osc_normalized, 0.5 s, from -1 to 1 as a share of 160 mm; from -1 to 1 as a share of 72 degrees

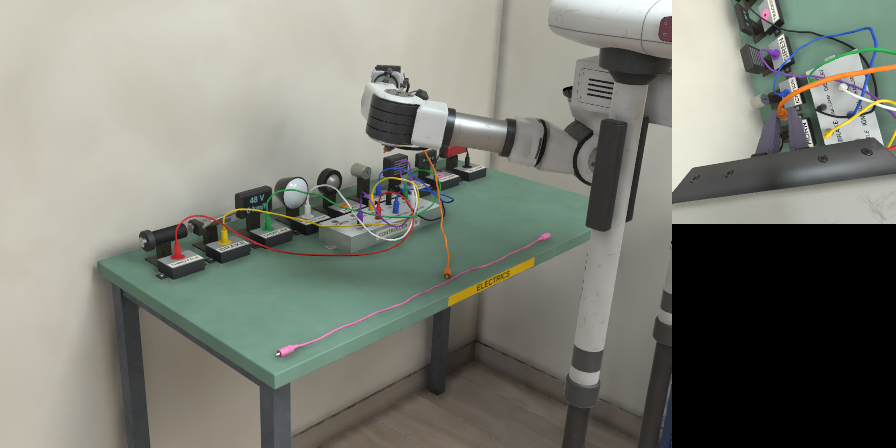R 836 -93 196, 40 -45 -80, -88 5 -47, 12. Base. Camera -478 1283 732, 68 -63 -37, -67 -74 1

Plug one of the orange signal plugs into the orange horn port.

[0.377, 0.386, -0.128, -0.179, 0.202, 0.382, 1.00, 0.000, 0.000, 0.000]
